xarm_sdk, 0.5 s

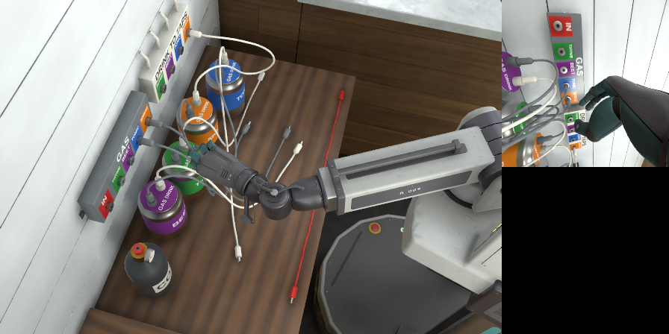R 622 288 1092, 71 -51 -49, 71 48 52, 27, tips 15 27 122, 24 68 123, 6 69 123, -9 32 79, -18 32 70. Base. Camera 194 771 2155, 26 -42 -87, -85 -53 0
arm.set_servo_cartesian([621.8, 287.5, 1091.6, 133.3, 44.5, 87.4])
arm.set_gripper_position(248)
arm.move_thumb(15.0, 26.6, 121.7)
arm.move_index(23.7, 68.5, 122.7)
arm.move_middle(6.3, 69.0, 122.5)
arm.move_ring(-9.0, 31.9, 78.9)
arm.move_little(-17.6, 31.9, 69.7)
base.move(0.0, 0.0, 0.0)

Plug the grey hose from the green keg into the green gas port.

arm.set_servo_cartesian([632.1, 201.1, 1053.1, 142.5, 18.2, 70.0])
arm.set_gripper_position(252)
arm.move_thumb(15.4, 26.6, 121.6)
arm.move_index(23.8, 68.4, 122.6)
arm.move_ring(-9.0, 31.8, 78.4)
arm.move_little(-17.5, 32.2, 70.3)
base.move(-0.1, -0.1, 0.0)
